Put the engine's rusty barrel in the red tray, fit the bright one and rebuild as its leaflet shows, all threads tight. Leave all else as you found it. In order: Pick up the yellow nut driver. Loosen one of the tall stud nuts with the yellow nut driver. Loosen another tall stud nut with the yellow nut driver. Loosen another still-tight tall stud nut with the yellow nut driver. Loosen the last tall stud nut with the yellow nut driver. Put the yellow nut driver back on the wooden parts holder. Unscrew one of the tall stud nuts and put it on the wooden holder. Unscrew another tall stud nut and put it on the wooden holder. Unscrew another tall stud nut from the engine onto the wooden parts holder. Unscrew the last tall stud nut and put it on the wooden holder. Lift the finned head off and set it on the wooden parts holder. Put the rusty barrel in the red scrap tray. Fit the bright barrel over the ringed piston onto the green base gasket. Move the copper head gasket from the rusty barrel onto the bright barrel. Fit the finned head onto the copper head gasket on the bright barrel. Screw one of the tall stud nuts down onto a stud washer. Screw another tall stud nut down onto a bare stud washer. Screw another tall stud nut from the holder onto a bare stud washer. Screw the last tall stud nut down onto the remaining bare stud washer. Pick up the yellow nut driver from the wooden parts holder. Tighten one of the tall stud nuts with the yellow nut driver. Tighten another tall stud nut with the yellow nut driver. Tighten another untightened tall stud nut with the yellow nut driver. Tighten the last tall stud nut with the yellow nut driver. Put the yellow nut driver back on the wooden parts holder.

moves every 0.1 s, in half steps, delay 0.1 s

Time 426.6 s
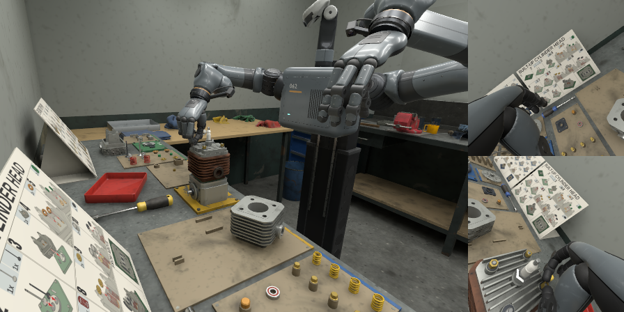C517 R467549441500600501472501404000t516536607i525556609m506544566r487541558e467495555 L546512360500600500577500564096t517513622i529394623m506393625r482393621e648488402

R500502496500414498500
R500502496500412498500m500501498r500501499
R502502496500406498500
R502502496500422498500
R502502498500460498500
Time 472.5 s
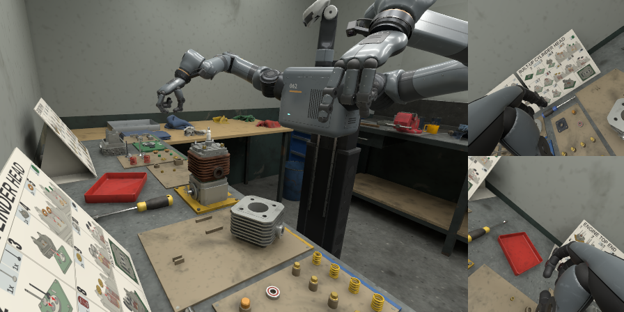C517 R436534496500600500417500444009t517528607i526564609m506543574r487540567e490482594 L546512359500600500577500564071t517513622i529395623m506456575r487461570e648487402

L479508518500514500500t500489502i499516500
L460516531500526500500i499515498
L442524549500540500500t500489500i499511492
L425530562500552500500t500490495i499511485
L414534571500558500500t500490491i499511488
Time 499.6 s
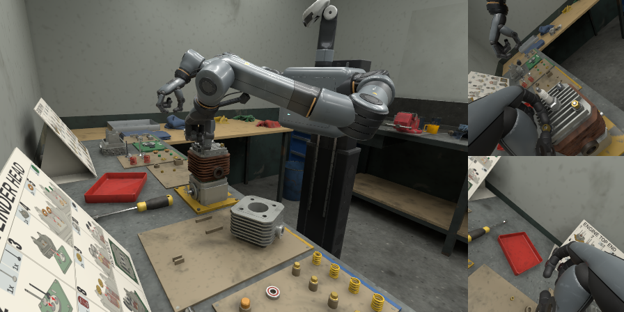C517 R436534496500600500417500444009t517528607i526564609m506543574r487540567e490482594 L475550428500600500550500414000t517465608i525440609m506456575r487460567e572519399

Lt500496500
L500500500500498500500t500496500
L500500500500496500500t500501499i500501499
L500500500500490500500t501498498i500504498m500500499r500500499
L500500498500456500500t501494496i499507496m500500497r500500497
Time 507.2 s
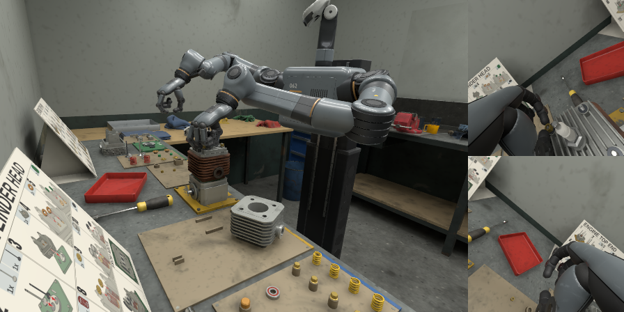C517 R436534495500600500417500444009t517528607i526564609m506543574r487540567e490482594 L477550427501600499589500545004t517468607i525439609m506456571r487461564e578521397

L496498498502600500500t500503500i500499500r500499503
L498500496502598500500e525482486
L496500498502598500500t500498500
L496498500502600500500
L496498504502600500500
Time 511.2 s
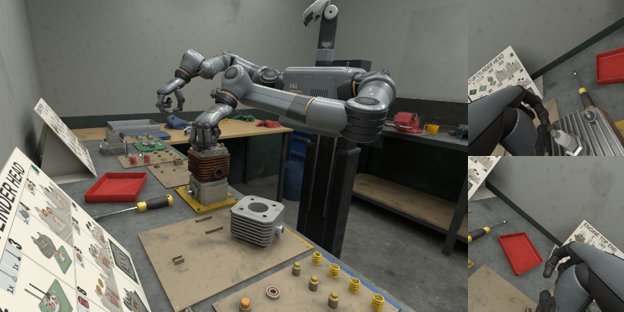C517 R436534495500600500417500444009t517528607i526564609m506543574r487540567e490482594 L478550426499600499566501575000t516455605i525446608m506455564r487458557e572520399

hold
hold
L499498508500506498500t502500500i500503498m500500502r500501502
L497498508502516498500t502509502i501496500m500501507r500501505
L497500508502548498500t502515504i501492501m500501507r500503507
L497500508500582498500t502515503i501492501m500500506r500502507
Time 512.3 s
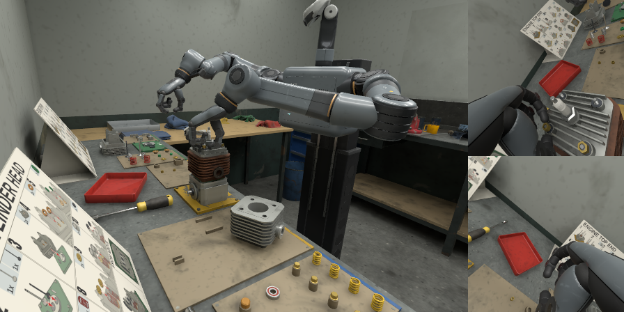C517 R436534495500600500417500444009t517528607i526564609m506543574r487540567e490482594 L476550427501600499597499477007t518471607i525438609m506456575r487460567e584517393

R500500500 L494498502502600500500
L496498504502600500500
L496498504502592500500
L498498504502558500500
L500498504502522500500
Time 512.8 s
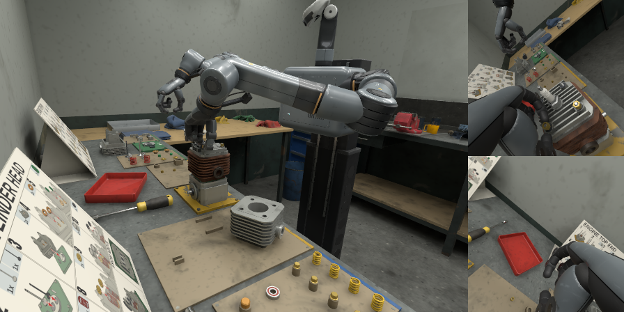C517 R436534495500600500417500444009t517528607i526564609m506543574r487540567e490482594 L475550428499600499551500414007t518470607i525437609m506456575r487460567e573515398

hold
hold
hold
hold
R498500502 Lt500495500i500505500
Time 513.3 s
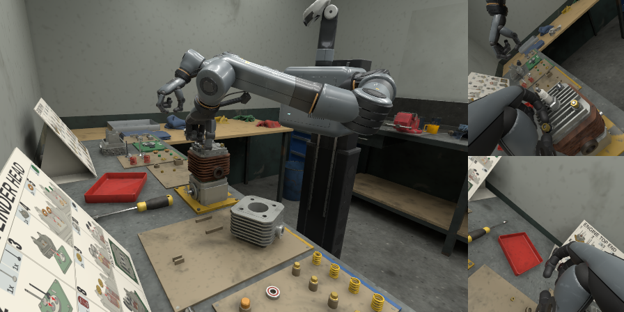C517 R436534495500600500417500444009t517528607i526564609m506543574r487540567e490482594 L475550428499600500550500413007t518470607i525437609m506456575r487460567e572516398

hold
Li500505500
Lt500498500i500499500
L500500498500498500500t499498500
Lt499497500i500499499
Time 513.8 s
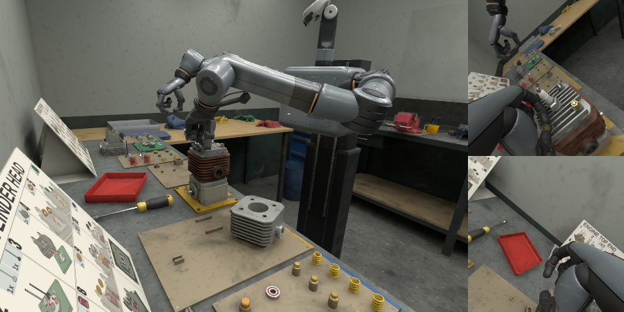C517 R436534496500600500417500444009t517528607i526564609m506543574r487540567e490482594 L475550428500600500550500413000t518465608i525440609m506456575r487460567e572516399

Lt500497500
L502500500500498500500t500496500
L500500500500496500500t500499500
L500500500500490500500t501499499i500503499m500500499r500500499
L502500500500456500500t501496497i499507497m500500497r500500497
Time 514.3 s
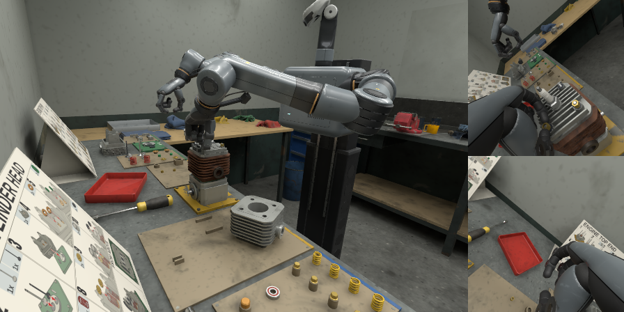C517 R436534495500600500417500444009t517528607i526564609m506543574r487540567e490482594 L475550428500600499554500416000t517463608i525440609m506456575r487460567e573516398

L502500498500420500500t501492495i499509495
L504498496500406500500i499507496m500500497r500500497
L506498496500402500500i500507497m500500497r500500497
L504498496500402502500t502493497m500500497r500500497
R500500498 L504500496500402502500m500500497r500500497
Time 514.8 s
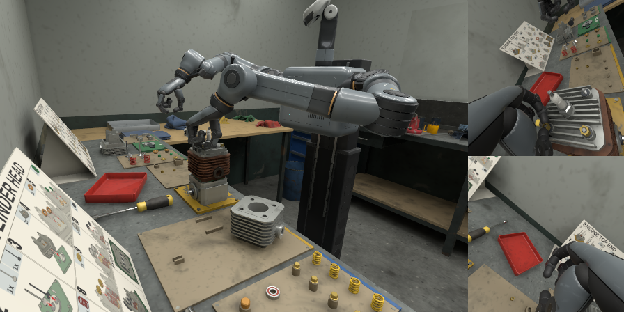C517 R436534496500600500417500444009t517528607i526564609m506543574r487540567e490482594 L476550428501600499599499483000t516461606i525442608m506456570r487460562e584516393

L504500496500400500500m500500497r500500497
L504500498500400500500
L504498504500402500500t502494498i499507497m500500497r500499498
L503498508500408500500t502494498m500500497
R500500504 L501498508498444500500i500507497r500499499
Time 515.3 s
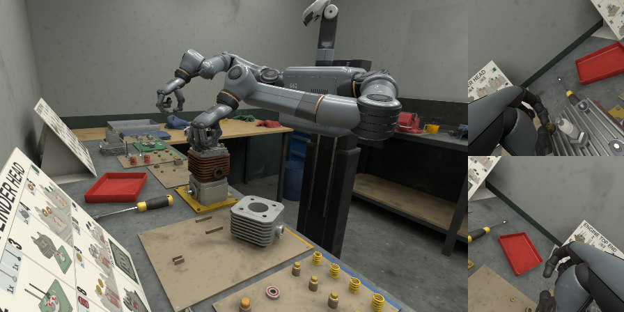C517 R436534495500600500417500444009t517528607i526564609m506543574r487540567e490482594 L478550426500600501573499568000t516457605i525445608m506456565r487459558e574519398

L499498508498480500500t502494498m500499498r500499499
Li500507497r500499499
Lr500499499
L500500502500500500500t503494497r500499499 B500500500
Lt503493497i500508496
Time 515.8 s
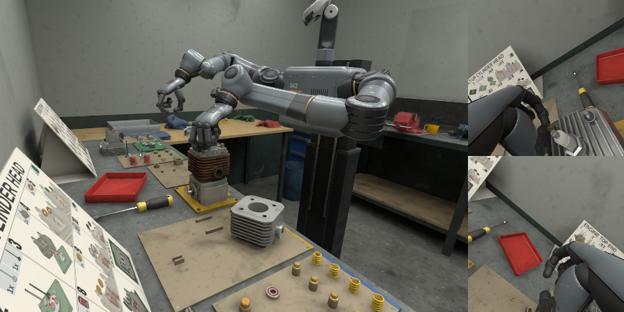C517 R436534495500600500417500444009t517528607i526564609m506543574r487540567e490482594 L478550426500600500566501575000t516456606i525446608m506455563r486458557e572519399

hold
hold
L499500506500506498500i499507496
L497500508500518498500t502498498i500504497m500500502r500501502
L497500508502550498500t501506500i500497499m500501507r500502506
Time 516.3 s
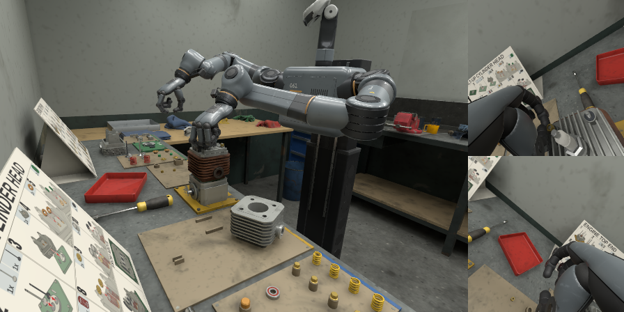C517 R436534495500600500417500444009t517528607i526564609m506543574r487540567e490482594 L477550426500600499570501572000t516455606i524447608m506455564r486457557e573519399

L497500506502582498500t501515503i501491501m500500508r500501507
L497498506500598498500t500517503i501490501m500500506r500500507
L497498506500602500500t501514502i501491501m500500505r500501505
L496500502502600500500t500506500i500497500m500501504
L494498500502598500500t500500499
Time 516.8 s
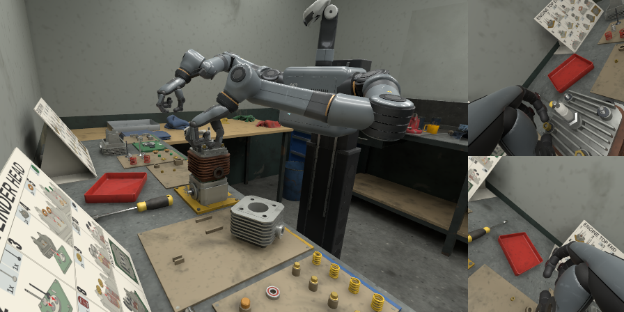C517 R436534496500600500417500444009t517528607i526564609m506543574r487540567e490482594 L477550428501600499600499495010t517472608i526436609m506456574r487460566e584517393

L494498499502598502500t500498500i500502500m500500501
L496498500502600502500
L496498504502600500500
L497496506502592500500
L499496506502558502500
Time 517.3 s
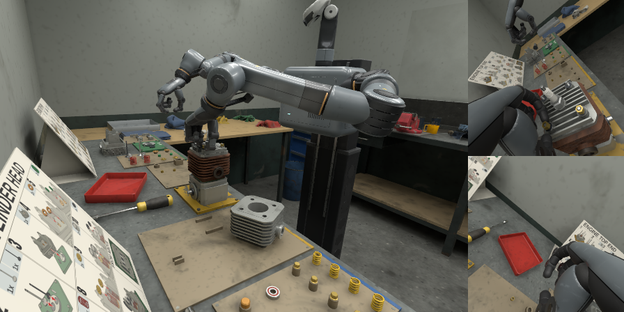C517 R436534495500600500417500444009t517528607i526564609m506543574r487540567e490482594 L476550428500600499564499423007t517470608i525437609m506456575r487460566e578516396

L500498502502522500500
hold
hold
hold
hold
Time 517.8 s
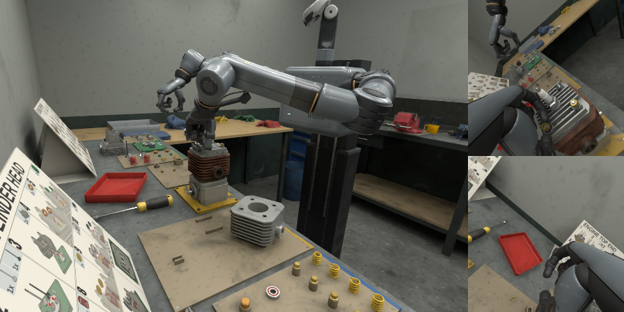C517 R436534495500600500417500444009t517528607i526564609m506543574r487540567e490482594 L476550428500600500549500413007t517470608i525438609m506456575r487460566e572515399

Lt500497500i499505500
hold
Li500501500
L500500498500498500500t500497500i500499500
L500500498t500497500
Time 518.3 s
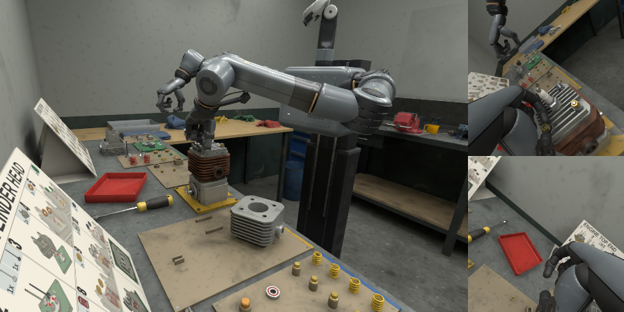C517 R436534495500600500417500444009t517528607i526564609m506543574r487540567e490482594 L475550428500600500550500413003t517467608i525439609m506456575r487460566e572515399

Lt500496500
Lt500496499
L500500500500498500500t500496499
L500500500500496500500t501500500
L502500500500488500500t501499499i500504498m500500499
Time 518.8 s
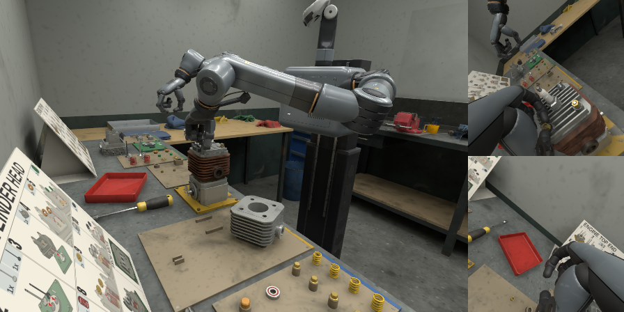C517 R436534495500600500417500444009t517528607i526564609m506543574r487540567e490482594 L475550428500600500552500414000t517463608i525439610m506456575r487460566e573515398

L502500498500456500500t501496497i499507496m500500497r500500497e535496481
L502500496500422500500t500498498i499505498
L506498496500406500500t500498499m500500497r500500497
L506498498500402502500t501497499m500500497r500500497
L504500498500402502500t501496498i500505497m500500497r500500497
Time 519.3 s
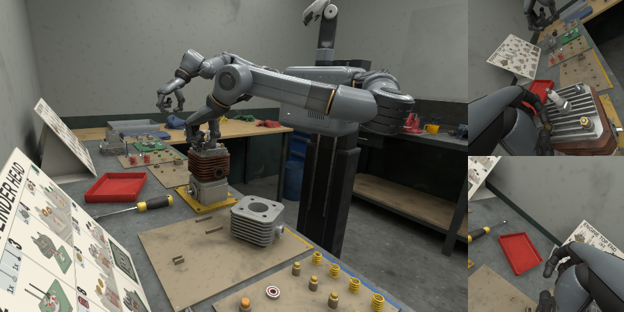C517 R436534496500600500417500444009t517528607i526564609m506543574r487540567e490482594 L476550427501600499594499466000t517462607i525441609m506456571r487460563e584514393

L504500498500402500500t501496498i500506497m500500497r500500497
L504500498500400500500t501495498m500500497r500500497
L504500498498400500500t501494497i499507496m500500497
L502500500498402500500m500500497r500499498
L502500500500408502500t501493497i499508496m500500497
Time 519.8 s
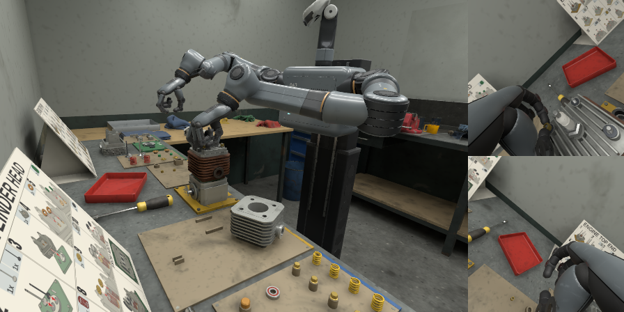C517 R436534496500600500417500444009t517528607i526564609m506543574r487540567e490482594 L477550427501600500588499547000t517462606i525442608m506456566r487460559e580516395

L502498500500442502500t502493497m500499498r500499499
Lr500499499
hold
Lt503494498i500504499m500500499r500499499
Lt502497499i500502499r500499499
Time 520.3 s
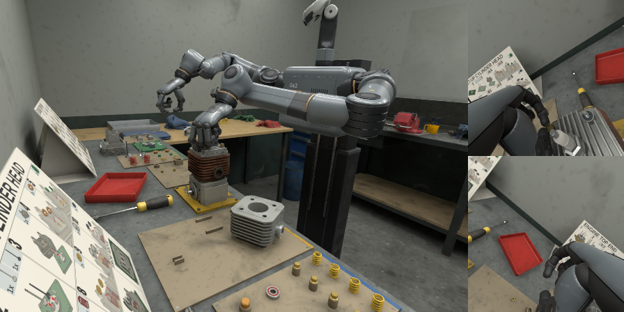C517 R436534495500600500417500444009t517528607i526564609m506543574r487540567e490482594 L478550427500600500567500574000t516461606i525445607m506455564r487458557e572518399

Lt502498500i500502500
L498502502t501499500i500501500
L498502502500506500500t500500499i500500499m500500501r500501501
L498502500500530498500t500501499i500499499
L496502500500566498500t500501499i500498499e544488474
L496502500500590500500t501502500i500498500
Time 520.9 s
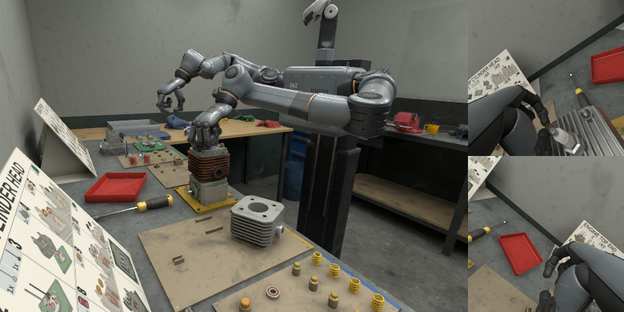C517 R436534495500600500417500444009t517528607i526564609m506543574r487540567e490482594 L477550427501600499578500562000t515462606i525443607m506455564r487458557e577516396

L498500500502596500500t501503500i500497500
L498498500502598500500t501507501i500495501m500501504r500501503
L496500500502598502500t501506501i500495501m500500506r500501505
L496498500502598502500m500500506r500501505
L496498500502598500500i500500501m500500506r500500506
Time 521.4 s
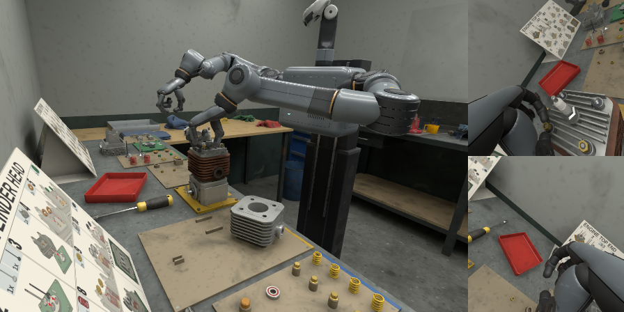C517 R436534495500600500417500444009t517528607i526564609m506543574r487540567e490482594 L476550427500600499597499476006t517469607i525437608m506456569r487459561e584514393

L496498502502598500500m500501505r500500505
L496500504502598500500
L498498504502576500500m500500502
L500498504502538500500
L502498502500510500500
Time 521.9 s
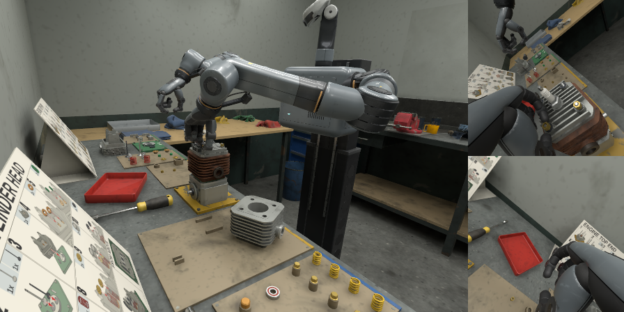C517 R436534495500600500417500444009t517528607i526564609m506543574r487540567e490482594 L475550428499600500551500414007t517470607i525437609m506457575r487459566e573514398

hold
hold
hold
L498500500t501498500i500503500
Lt500496500i499505500
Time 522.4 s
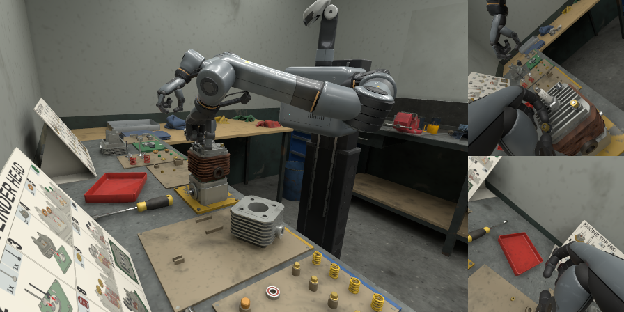C517 R436534495500600500417500444009t517528607i526564609m506543574r487540567e490482594 L476550428499600500550500413007t517470607i525437609m506456575r487459567e573514398

Lt500496500i499505499
Lt500497500i500501499
Lt500497500
L500500498
L500500498500498500500t500497500
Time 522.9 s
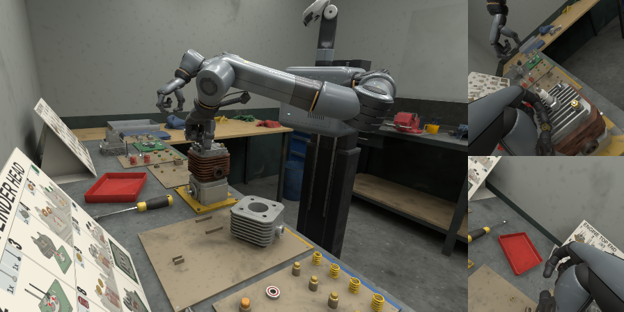C517 R436534495500600500417500444009t517528607i526564609m506543574r487540567e490482594 L475550428500600500550500413000t517465607i525440609m506456575r487459567e572514398

Lt500497500
L502500500500496500500t500496500
L502500500500488500500t501500499i500502499
L502500498500456500500t501497498i500505498m500500498r500500498
L502500496500422500500t501494496i499508496m500500497r500500497
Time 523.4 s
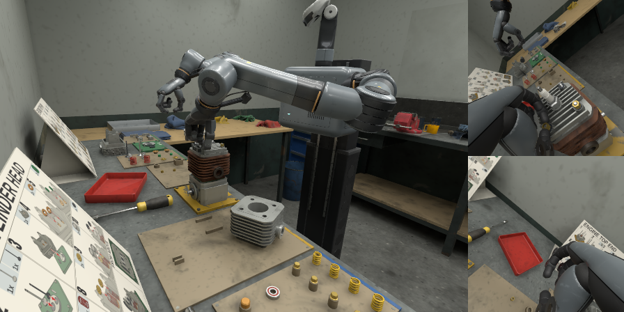C517 R436534495500600500417500444009t517528607i526564609m506543574r487540567e490482594 L475550428500600499563500423000t517463607i525441609m506456575r487459566e576514396

L504500496500406500500t501493496i499508496m500500497
L506500496500402500500t501493496i499508496m500500497r500500497
L504500496500400500500t502493497m500500497r500500497
L504500496500400502500m500500497
L504500498500402502500m500500497r500500497
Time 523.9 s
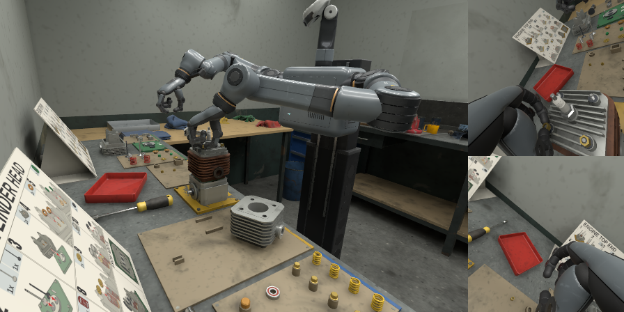C517 R436534496500600500417500444009t517528607i526564609m506543574r487540567e490482594 L476550427501600499600499493000t517461606i525442608m506456570r487459562e584513393

L504500498500402500500m500500497e463504515
L502500498500400500500
L502500498498408500500m500500497r500499498
L502500500500444500500
L498498502500480500500t502493497i499506498m500499498r500499498
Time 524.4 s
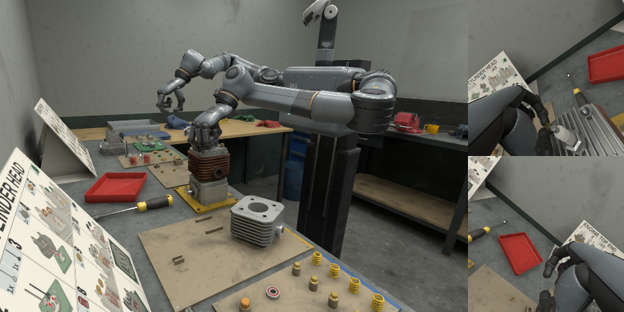C517 R436534495500600500417500444009t517528607i526564609m506543574r487540567e490482594 L478550427500600500568500573000t516460606i525445607m506456565r487458558e573516398

Lt502493497i499506497m500499498r500499498
L498498504r500499499
Lt503493497
L498500504500506500500t503498499i500502499m500501503r500501502
L497498506500516500500t502506501i500496501m500502507r500501505
